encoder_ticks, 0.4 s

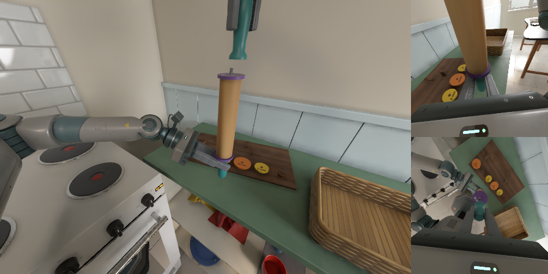R joints 153 10 -108 62 148 -114 -145, 465 -50 459, 0 0 -100, 34 -94 0, 28. L joints 101 42 -98 120 -41 28 -48, 485 -49 106, -12 -90 -42, -99 13 0, 25. Torso joints 522. Base. Head 2 31. Camera 145 4 411, 85 3 -52, 4 -100 0
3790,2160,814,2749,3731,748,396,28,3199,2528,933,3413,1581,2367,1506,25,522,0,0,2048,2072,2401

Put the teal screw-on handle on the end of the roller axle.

3762,2150,817,2742,3716,760,394,16,3199,2528,934,3414,1582,2366,1506,0,522,0,0,2048,2072,2401
